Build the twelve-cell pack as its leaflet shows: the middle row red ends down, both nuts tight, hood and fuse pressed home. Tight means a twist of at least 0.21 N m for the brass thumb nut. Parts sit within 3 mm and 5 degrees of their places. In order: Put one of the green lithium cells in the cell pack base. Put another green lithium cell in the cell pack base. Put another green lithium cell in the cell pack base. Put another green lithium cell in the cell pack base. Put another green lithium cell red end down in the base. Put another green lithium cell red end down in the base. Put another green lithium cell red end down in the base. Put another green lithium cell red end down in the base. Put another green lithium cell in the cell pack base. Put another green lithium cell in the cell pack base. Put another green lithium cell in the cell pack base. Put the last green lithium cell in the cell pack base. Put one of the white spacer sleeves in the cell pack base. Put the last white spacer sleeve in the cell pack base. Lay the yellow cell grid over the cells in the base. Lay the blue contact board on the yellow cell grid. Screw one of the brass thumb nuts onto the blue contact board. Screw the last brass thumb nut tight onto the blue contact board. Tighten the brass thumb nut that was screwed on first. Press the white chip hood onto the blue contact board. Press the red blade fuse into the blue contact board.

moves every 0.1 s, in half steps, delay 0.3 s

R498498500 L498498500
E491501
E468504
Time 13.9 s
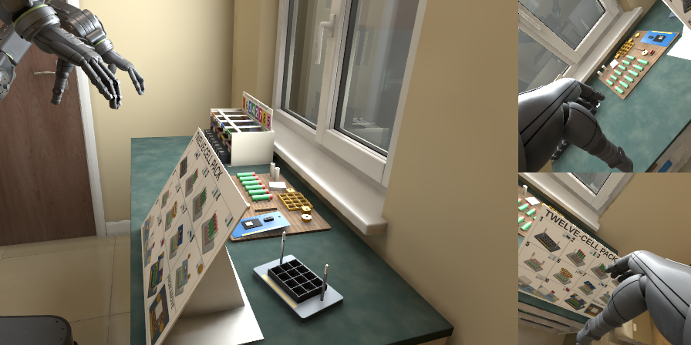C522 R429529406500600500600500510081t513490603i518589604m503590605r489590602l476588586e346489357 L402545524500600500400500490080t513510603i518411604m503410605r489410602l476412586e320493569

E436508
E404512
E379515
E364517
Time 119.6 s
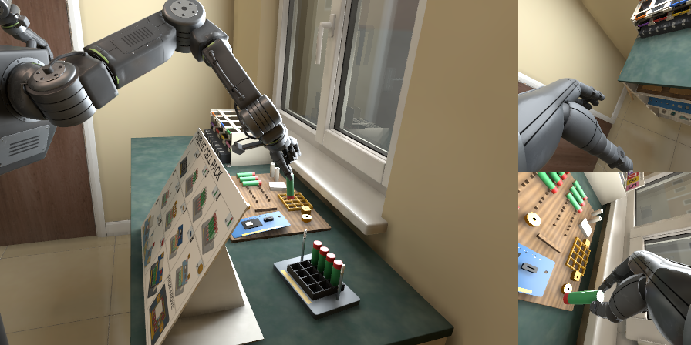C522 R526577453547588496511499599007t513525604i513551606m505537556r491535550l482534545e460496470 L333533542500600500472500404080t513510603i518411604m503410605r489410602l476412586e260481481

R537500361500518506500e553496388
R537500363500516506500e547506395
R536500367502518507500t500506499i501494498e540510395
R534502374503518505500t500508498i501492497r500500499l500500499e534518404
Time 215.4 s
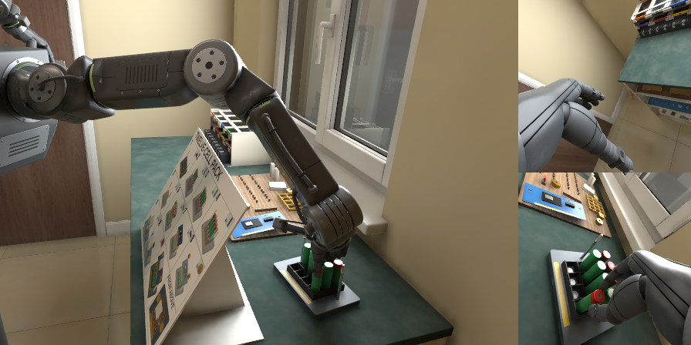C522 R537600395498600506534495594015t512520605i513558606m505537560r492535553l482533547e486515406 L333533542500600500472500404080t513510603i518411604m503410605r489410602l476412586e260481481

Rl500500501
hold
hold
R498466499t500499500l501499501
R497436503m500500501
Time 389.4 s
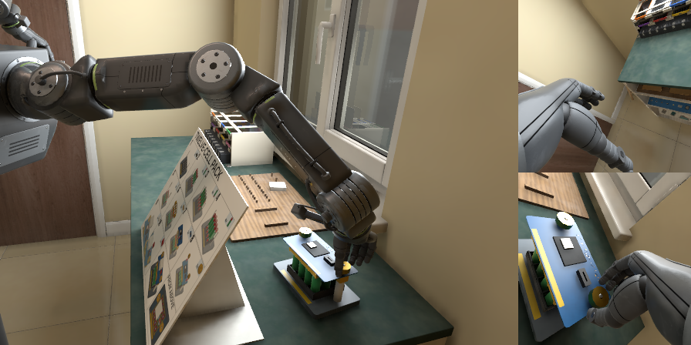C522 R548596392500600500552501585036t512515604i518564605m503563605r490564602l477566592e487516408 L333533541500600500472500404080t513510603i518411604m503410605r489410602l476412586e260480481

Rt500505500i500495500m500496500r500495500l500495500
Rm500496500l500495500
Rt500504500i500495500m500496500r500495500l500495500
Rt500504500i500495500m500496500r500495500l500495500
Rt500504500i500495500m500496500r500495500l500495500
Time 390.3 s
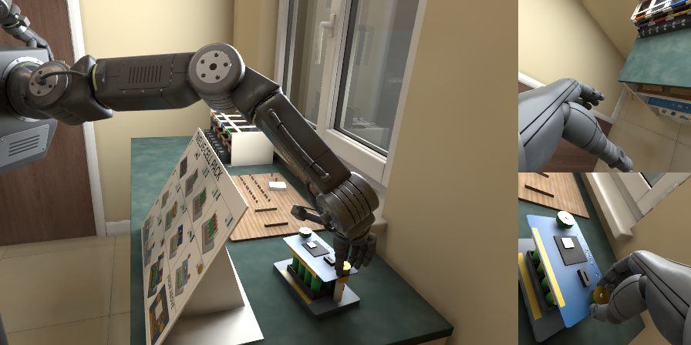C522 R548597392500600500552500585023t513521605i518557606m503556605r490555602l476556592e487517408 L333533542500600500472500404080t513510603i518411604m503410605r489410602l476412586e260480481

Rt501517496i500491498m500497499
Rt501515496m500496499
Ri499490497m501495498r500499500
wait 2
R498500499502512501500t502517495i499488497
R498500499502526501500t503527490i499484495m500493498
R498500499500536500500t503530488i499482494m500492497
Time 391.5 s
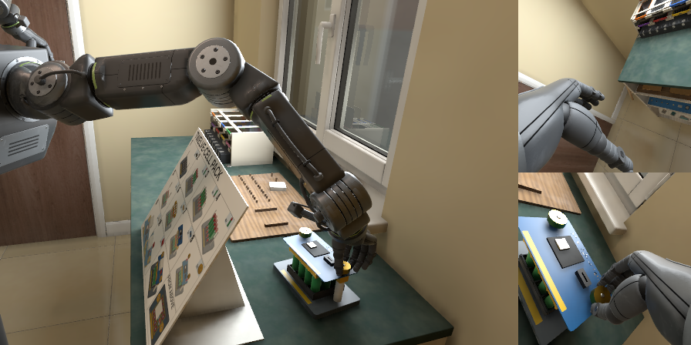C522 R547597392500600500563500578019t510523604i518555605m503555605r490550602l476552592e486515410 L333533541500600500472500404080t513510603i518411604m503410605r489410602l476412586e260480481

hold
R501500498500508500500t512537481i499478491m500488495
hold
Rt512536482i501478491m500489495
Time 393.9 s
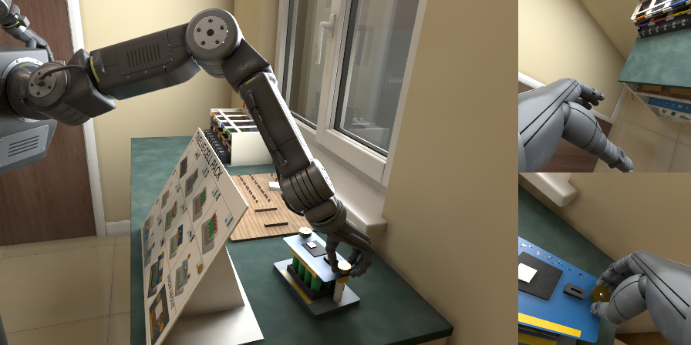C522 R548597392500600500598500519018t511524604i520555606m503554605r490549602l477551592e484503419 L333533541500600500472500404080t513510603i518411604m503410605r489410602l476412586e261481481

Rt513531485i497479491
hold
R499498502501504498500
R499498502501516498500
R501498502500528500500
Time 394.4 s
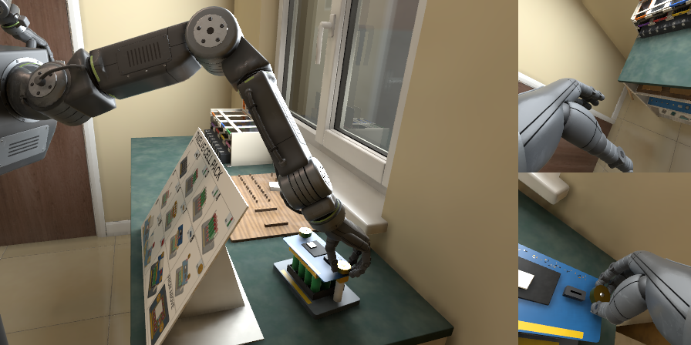C522 R548597392500600500599500514018t511524604i521554606m503554605r490549602l477551592e484503420 L333533541500600500472500404080t513510603i518411604m503410605r489410602l476412586e261481481

R501498502500538500500e495486509
R501500502500540500500
R501500502500532500500t514532485i495479491
hold
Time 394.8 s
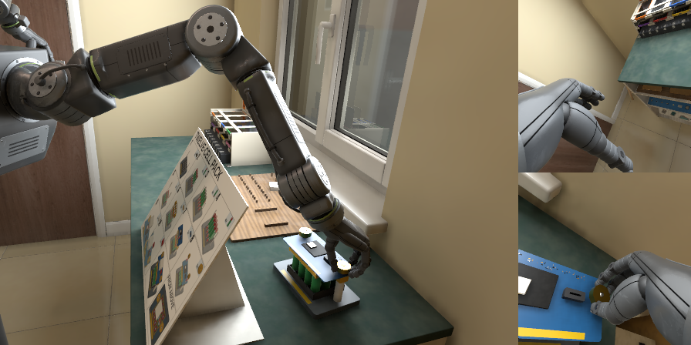C522 R548597392500600500600500505018t511524604i521554605m503554605r490549602l477551592e483502421 L333533541500600500472500404080t513510603i518411604m503410605r489410602l476412586e261481481

hold
Rt514534483i503480493
Rt514535482
Rt513535482i502479492m501493498
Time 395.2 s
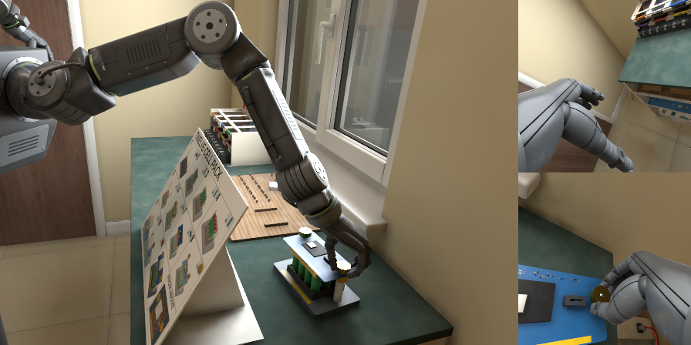C522 R548597392500600500599500490019t512523604i513555605m503553605r490549602l477551592e483500422 L333533541500600500472500404080t513510603i518411604m503410605r489410602l476412586e260480481

R501498504501504498500t512534483i499477491
R503498505501512498500
R503500505501524498500t511533484i500478491
R501500502500534500500
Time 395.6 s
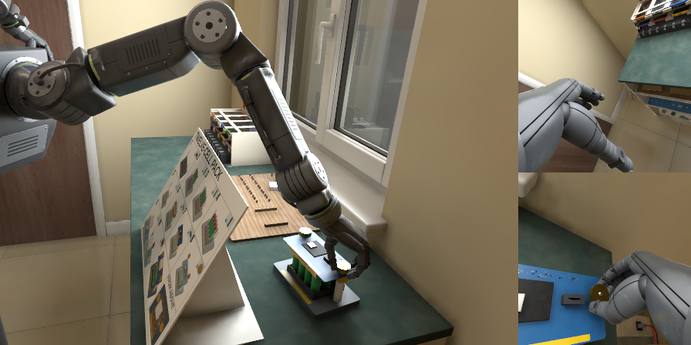C522 R547597391500600500599500489018t514524604i518556606m503553605r490549602l477551592e483500422 L333533541500600500472500404080t513510603i518411604m503410605r489410602l476412586e261480481

R501500502500536500500t512532485m500494498
R503500505500528500500t512531485m500494497
Rt513531486i496478491
Rt513530486
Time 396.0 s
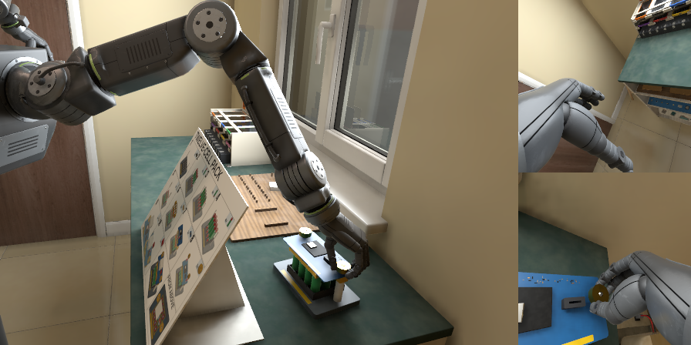C522 R547597391500600500597500477018t512524604i520555606m504553605r490549602l477551592e483500423 L332533541500600500472500404080t513510603i518411604m503410605r489410602l476412586e261480481

Rt515530486i498479492
Rt515533484i501479492
R501498502
Rt512526490i498483494m500495499
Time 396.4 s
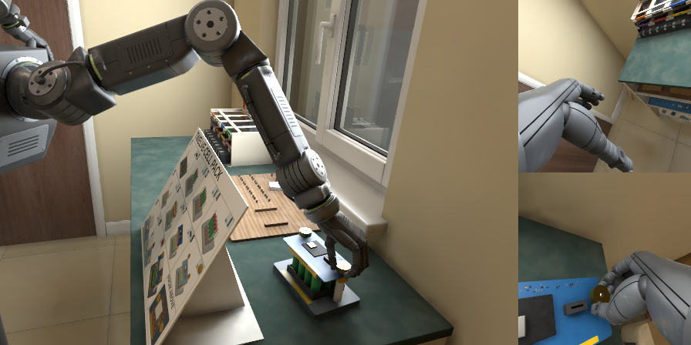C522 R548597392500600499595500468019t510523604i515556605m503554605r490549602l477551592e482499425 L333533541500600500472500404080t513510603i518411604m503410605r489410602l476412586e260480481

Rt504509498i499494499m500498500
R503496503t500499500i500501500m500501500r500501500
Rt500499500i500501500r500502500l500502500
Rt502499500i500502500m500502500r500503500l500503500
Rt502499500i500503500m500503500r500503500l500503500
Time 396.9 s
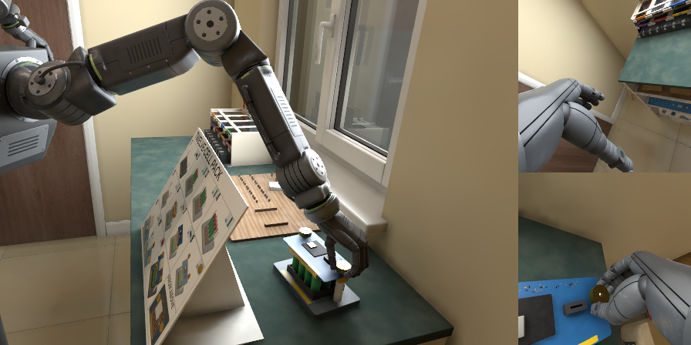C522 R548597391500600499595500468020t510523604i518556606m503554605r490549602l477551592e482499425 L333533541500600500472500404080t513510603i518411604m503410605r489410602l476412586e261480481

Rt503495500i500505500m500506500r500507500l500507500
R498498499t503493500i500507500m500508500r500510500l500512500
Rt503494500i500504500m500505500r500510500
Rt501498500r500507500
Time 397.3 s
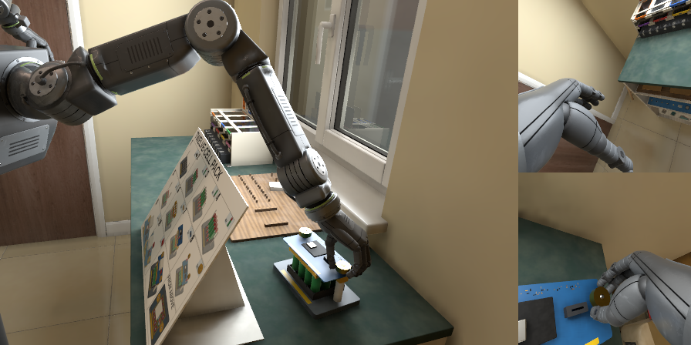C522 R548597392500600500595500468026t510519604i518559606m503557605r490552602l477554592e482499424 L333533542500600500472500404080t513510603i518411604m503410605r489410602l476412586e260480481

R498498499500498500500t501500500i499500499m501501500l500502500
R498500499500488500500t501501500
R498500499500472500500
R499500498500442500500t500501500
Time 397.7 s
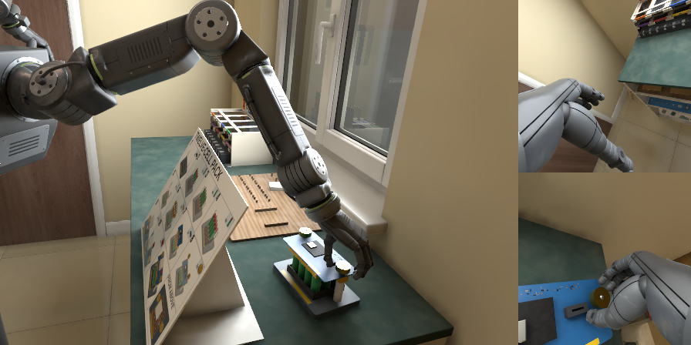C522 R548597392500600500595500468037t512513604i518563606m503563605r490563602l477565592e482499424 L333533541500600500472500404080t513510603i518411604m503410605r489410602l476412586e260480481

R497500497502410499500t500501500e509522461
R496498499502388501500
R494500498502378501500
R492500498500374500500
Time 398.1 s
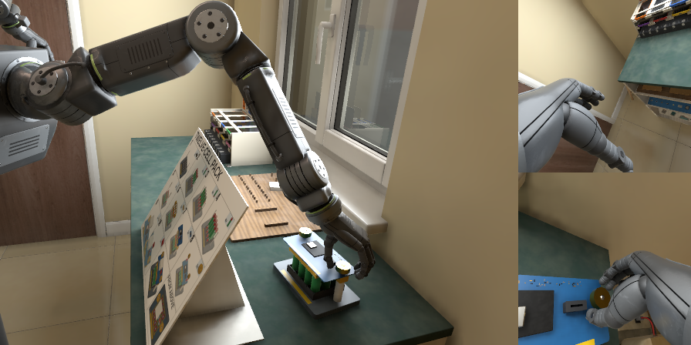C522 R548597392500600499599500487037t513514604i517563605m504564605r490564602l477565592e483500423 L333533542500600500472500404080t513510603i518411604m503410605r489410602l476412586e260480481

R490500497500378500500
R490500497502410501500
hold
R494498498502478501500
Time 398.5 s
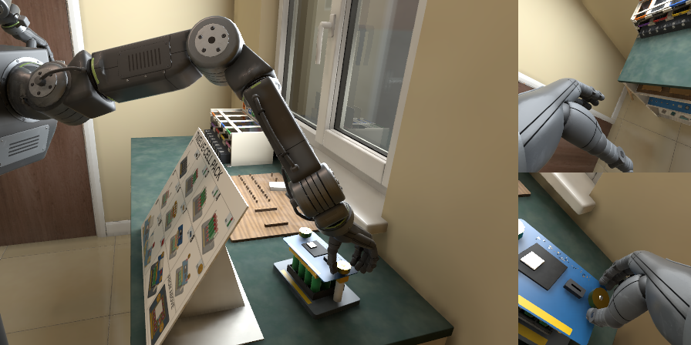C522 R548597392500600500586500551036t513515604i517564605m504564605r490564602l477565592e485506416 L333533541500600500472500404080t513510603i518411604m503410605r489410602l476412586e260480481

hold
hold
hold
R499498498t500503500i500498500m500497500r500497500l500498500
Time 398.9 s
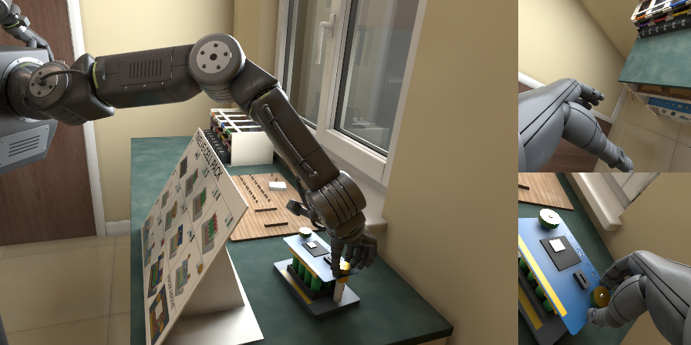C522 R548597392500600500567500574036t513515604i517564605m504564605r490564602l477565592e486513411 L333533541500600500472500404080t513510603i518411604m503410605r489410602l476412586e260480481

Rt500505500i500496500m500495500r500495500l500496500
Rm500495500r500495500l500495500
Rt500504500i500496500m500495500r500495500l500495500
Rt500504500i500496500m500495500r500495500l500495500
Rt500504500i500496500m500495500r500495500l500495500
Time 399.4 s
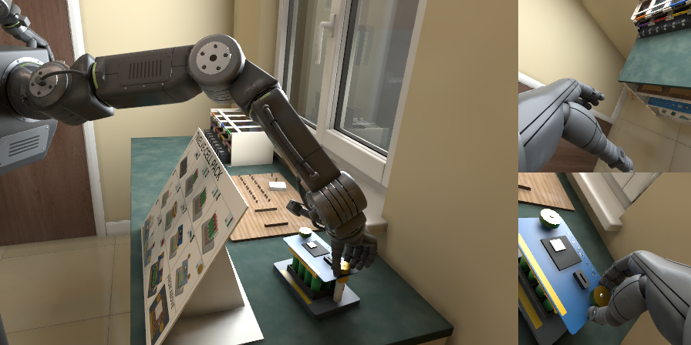C522 R548597392500600500567500575032t513517604i517562605m504561605r490561602l477563592e486513411 L333533541500600500472500404080t513510603i518411604m503410605r489410602l476412586e261480481

Rt500499500i500496500m500497500r500495500l500495500
Rt500501499i500501500m500499499r500496500l500496500
Rt500510498i500498500m500498499
Rt501518495i500494498m500496498
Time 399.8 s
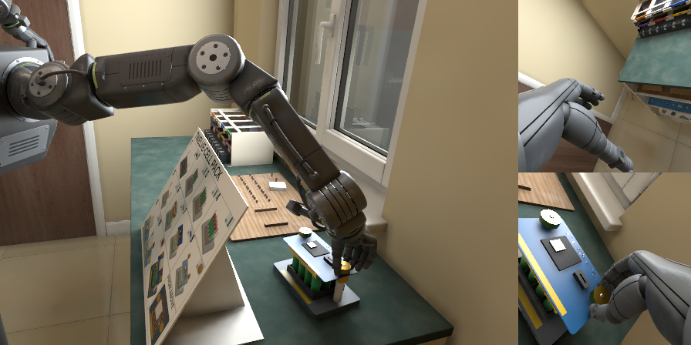C522 R548597392500600500567500575023t513521605i517557605m504556606r490555602l477557592e486513411 L333533542500600500472500404080t513510603i518411604m503410605r489410602l476412586e260480481

Rt502522493i500490497m500494498
Rt502520494
Ri500489497m500493498r500499500l500499500
hold
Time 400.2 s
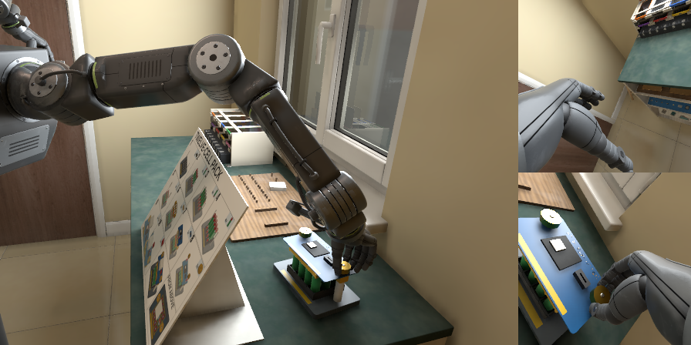C522 R548597392500600500567500575021t513522604i518557605m504556605r490551602l477553592e486513411 L333533541500600500472500404080t513510603i518411604m503410605r489410602l476412586e260480481

Ri499489497
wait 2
R498498499500514500500t503529487i499484494m501491496
R498498499500528500500t504536481i499480492m501489495
R498498499498538499500t505537481e494470515
R500496500498542499500t506537481i500479492m500487495r500499500l500499500
R500496500500544500500
R502498501500542500500
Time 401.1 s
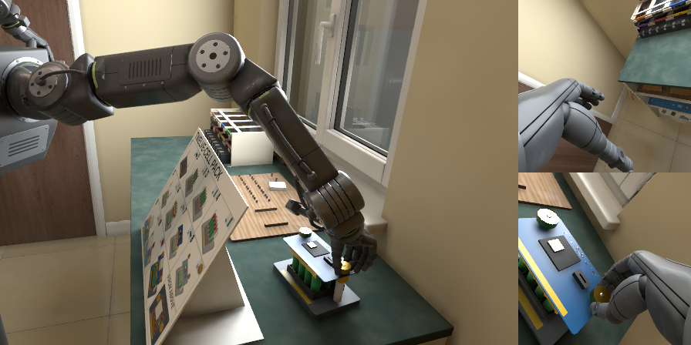C522 R548597392500600500571500571019t512524604i517556605m504554605r490550602l477552592e486512411 L333533541500600500472500404080t513510603i518411604m503410605r489410602l476412586e260480481

R500498500500532500500
hold
Rt513537481
hold
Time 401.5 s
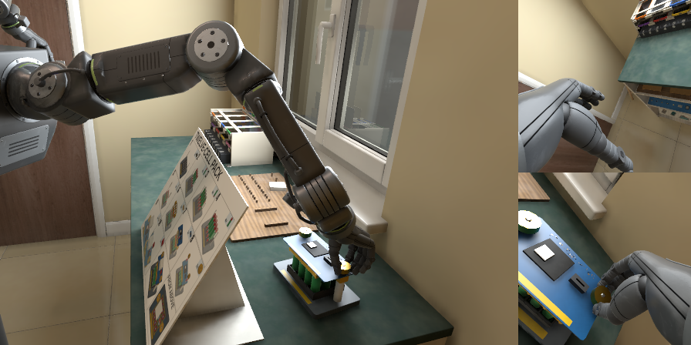C522 R547597392500600500585500553018t508524604i518555605m503554605r490549602l477551592e485508414 L333533542500600500472500404080t513510603i518411604m503410605r489410602l476412586e260480481

Rt514536482i499482493
hold
R501498496500504500500t515535483i499483494m501488495
R501498498500518500500
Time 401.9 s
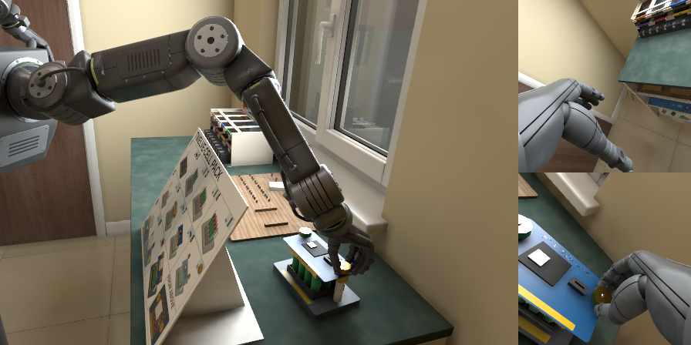C522 R547597392500600500589500546018t506524604i518554605m503554605r490549602l477551592e485506415 L333533542500600500472500404080t513510603i518411604m503410605r489410602l476412586e261480481

R501498498500530500500
R501498498500528500500
Rt516534483
hold
Rt518534483
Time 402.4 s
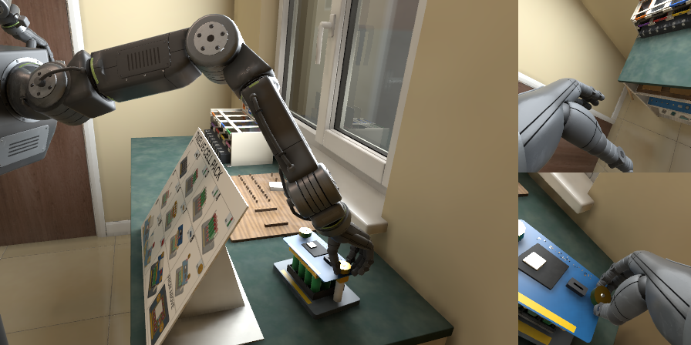C522 R548597392500600500592500538018t507524604i518554605m503554605r490549602l477551592e485506416 L333533541500600500472500404080t513510603i518411604m503410605r489410602l476412586e261481481

Rt518533484i498484494
hold
R500498500498506499500t518533484
R500498500498518499500
R500498500500532500500t519534483m500489495
R500498500500530500500
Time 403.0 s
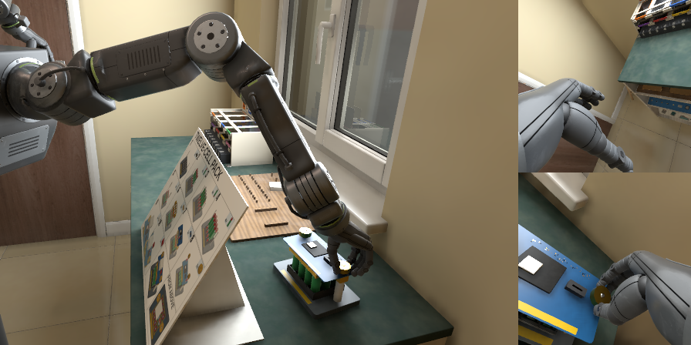C522 R548597392500600500594500534018t507524604i518554605m503554605r490549602l477551592e484505417 L333533541500600500472500404080t513510603i518411604m503410605r489410602l476412586e261481481

hold
hold
hold
hold
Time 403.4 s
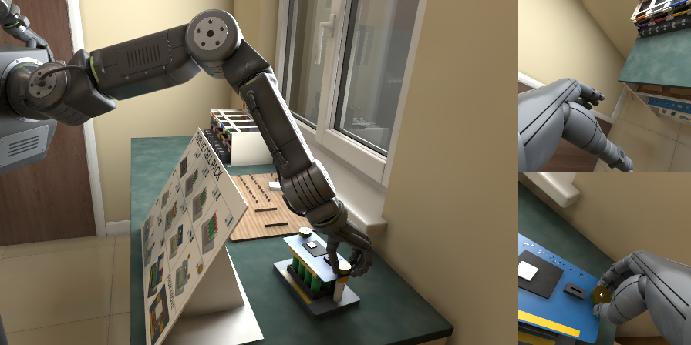C522 R548597392500600500597500523018t507524604i518554605m503554605r490549602l477551592e484503418 L333533541500600500472500404080t513510603i518411604m503410605r489410602l476412586e261481481

R500498500500518500500
R500498500500532500500
R500498500500530500500e496488505
hold
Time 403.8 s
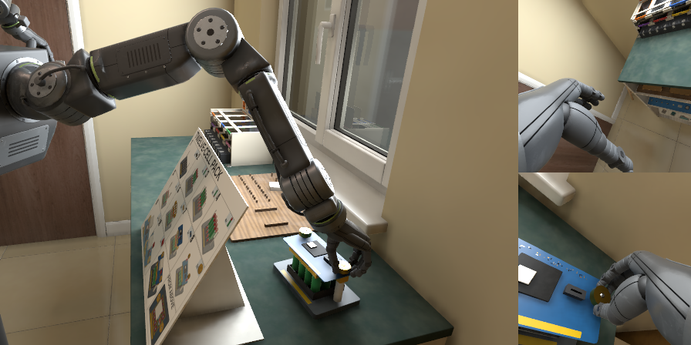C522 R548597392500600500598500520018t507524604i518554605m503554605r490549602l477551592e484503419 L333533541500600500472500404080t513510603i518411604m503410605r489410602l476412586e261481481

Ri498481493m501491497
R499498502500506500500
hold
Rt518532484i500481493m501495498
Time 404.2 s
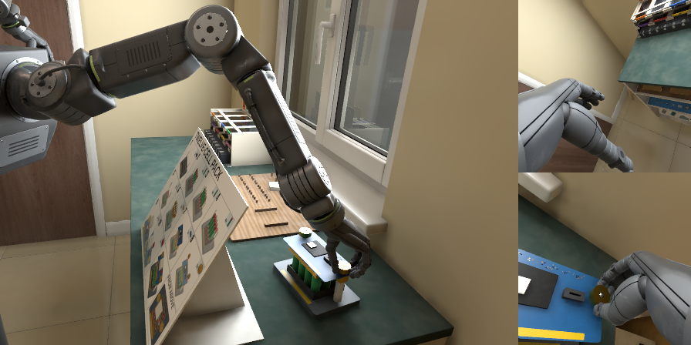C522 R548597391500600500600500508017t507524604i518555605m502553605r490549602l477551592e483502420 L333533541500600500472500404080t513510603i518411604m503410605r489410602l476412586e261480481

Rt512524490i501486495m500498499
R499496510t504508498i500495499m500500499
Rt499499500i499500500m500501500r500501500l500501500
R500496508t500499500i499501500m500501500r500502500l500502500
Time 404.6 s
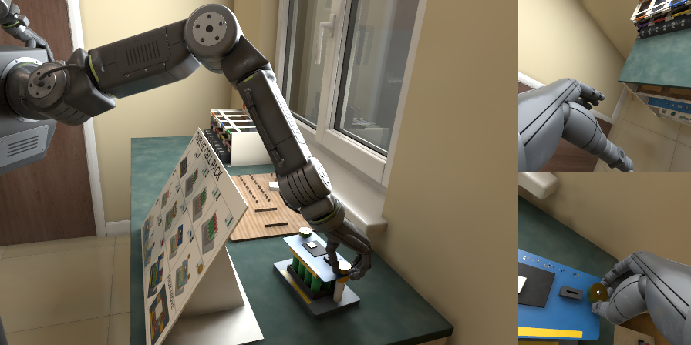C522 R548597390500600500600500506015t511525604i515556605m503549604r490549602l477551592e483501419 L333533541500600500472500404080t513510603i518411604m503410605r489410602l476412586e261480481

Rt502499500i500502500m500502500r500503500l500503500
R498496506t503499500i500502500m500502500r500503500l500503500
Rt504495500i500505500m500507500r500507500l500507500
Rt505492500i501508500m501512500r500512500l500510500
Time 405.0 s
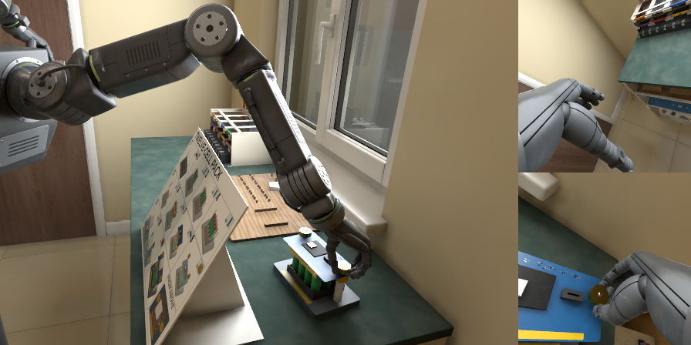C522 R548597391500600500600500505019t507522604i515557606m503551604r490550602l477552592e483501420 L333533541500600500472500404080t513510603i518411604m503410605r489410602l476412586e260480481

Rt505493500i502505500m501512500l500510500
Rt502497501i502501500m501506501
Rt500501501m500500501
R497498495t500502500
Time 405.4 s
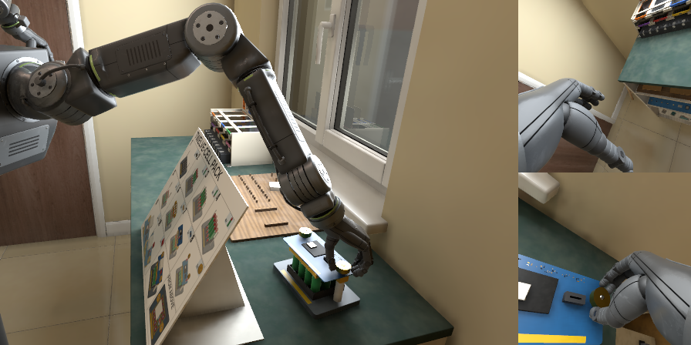C522 R548597392500600500600500505032t511517604i515563606m503559604r490558602l477560592e483501420 L333533542500600500472500404080t513510603i518411604m503410605r489410602l476412586e260480481

R495498495
R497498495
hold
hold
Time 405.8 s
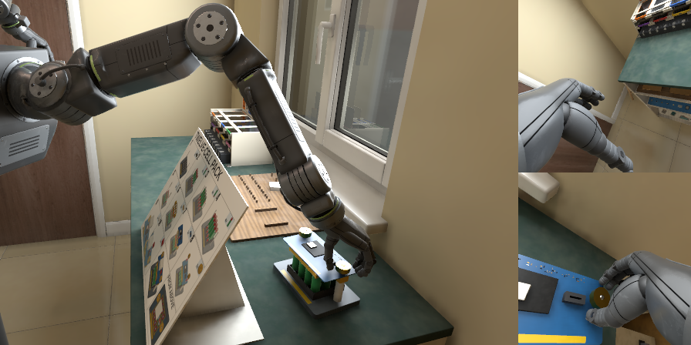C522 R548597392500600500600500505038t513514605i517564606m503564605r490564602l477566592e483501420 L333533541500600500472500404080t513510603i518411604m503410605r489410602l476412586e260480481

hold
hold
R496478501500496500500
R494460507500492500500
R489460518501480498500
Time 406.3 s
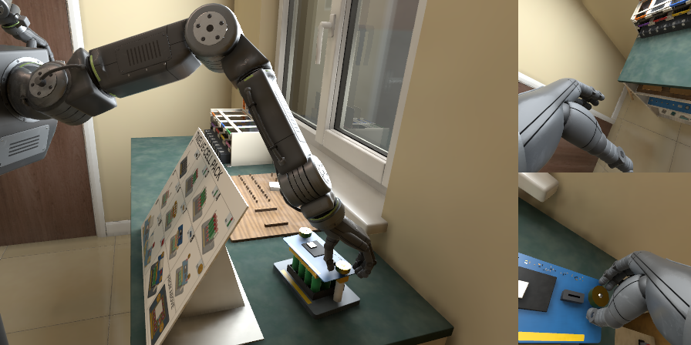C522 R548597391500600500600500505036t513515604i517564606m503564605r490564602l477566592e483501420 L333533541500600500472500404080t513510603i518411604m503410605r489410602l476412586e260480481

R482472526500468500500
R478486533500458500500
R477494537500454500500
R476498539500452500500
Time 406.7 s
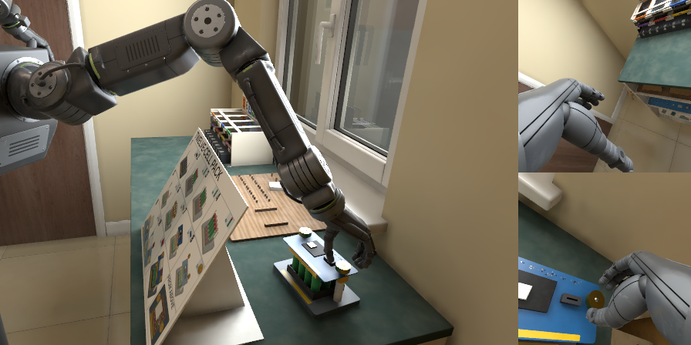C522 R547593393500600500600500509036t513515604i517564606m503564605r490564602l477566592e482499421 L333533542500600500472500404080t513510603i518411604m503410605r489410602l476412586e261480481

R476498539502452501500
R478498540502452501500e498496493
R476498539502454501500
R476500539500454500500
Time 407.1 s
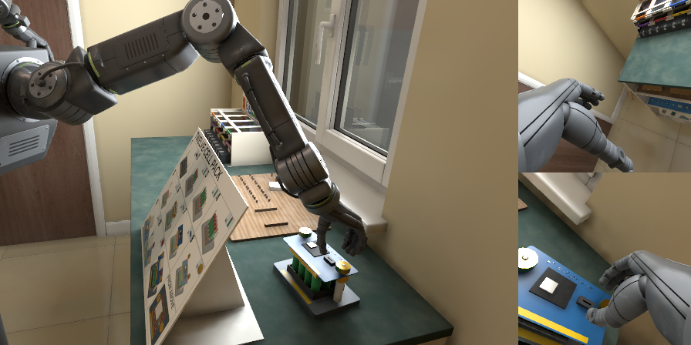C522 R544591399500600499593500536036t513515604i517564606m503564605r490564602l477566592e481497422 L333533541500600500472500404080t513510603i518411604m503410605r489410602l476412586e260480481

R476500539500452500500
R478498540500452500500
R478498540502452501500
R476498539502454501500
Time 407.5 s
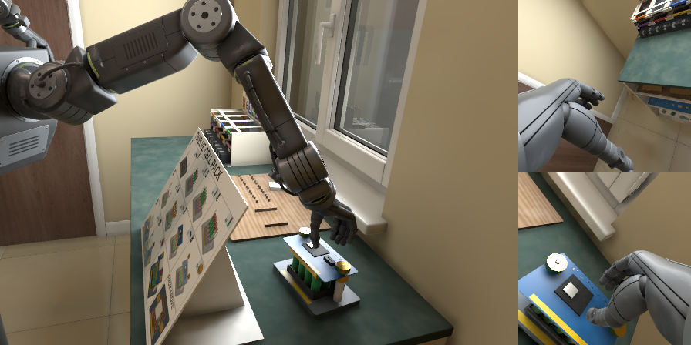C522 R541591405500600500583500556036t513515604i517564606m503564605r490564602l477566592e481496421 L333533541500600500472500404080t513510603i518411604m503410605r489410602l476412586e260480481

R476500539502454501500
R476498539500452500500
R478498540500452500500
R479498538500456500500e502502501
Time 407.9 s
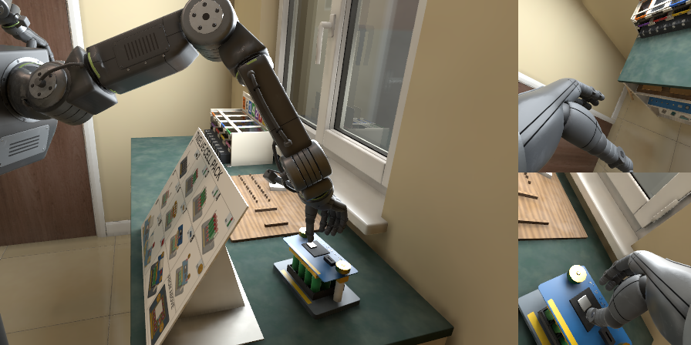C522 R537592412500600500563500578036t513515604i517564606m503564605r490564602l477566592e481497422 L333533542500600500472500404080t513510603i518411604m503410605r489410602l476412586e260480481

R481498532502462501500
R486498521502474501500
hold
hold
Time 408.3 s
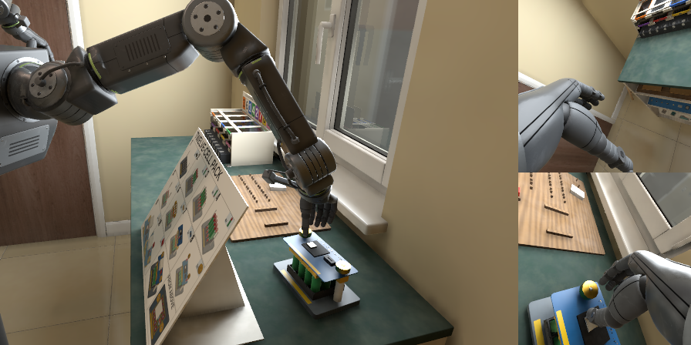C522 R534592419500600499541501591036t513515604i517564606m503564605r490564602l477566592e481497423 L333533542500600500472500404080t513510603i518411604m503410605r489410602l476412586e260480481

hold
hold
hold
hold
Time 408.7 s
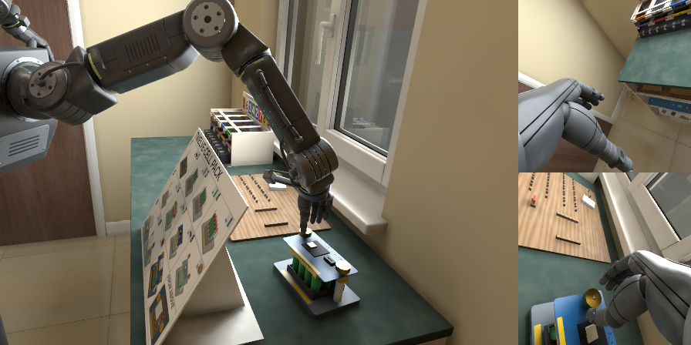C522 R533592421500600500533500594036t513515604i517564606m503564605r490564602l477566592e481497423 L333533542500600500472500404080t513510603i518411604m503410605r489410602l476412586e260480481

R498498501
R497498503
hold
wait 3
R500510500
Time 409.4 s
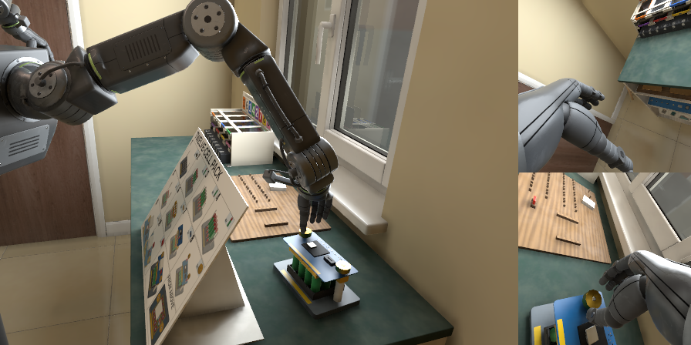C522 R533592421500600500533500594036t513515604i517564606m503564605r490564602l477566592e481497423 L333533542500600500472500404080t513510603i518411604m503410605r489410602l476412586e260480481

R500520500
R500528500
R498528499
R498520499
hold
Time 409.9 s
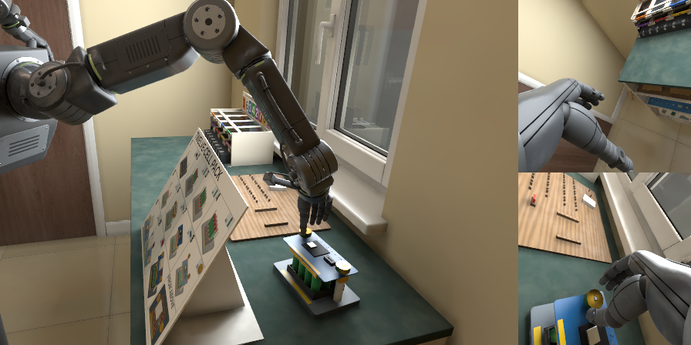C522 R533594421500600500533500594036t513515604i517564606m503564605r490564602l477566592e482498423 L333533542500600500472500404080t513510603i518411604m503410605r489410602l476412586e260480481

hold
hold
hold
Rt500505500i500494500m500495500r500495500l500495500
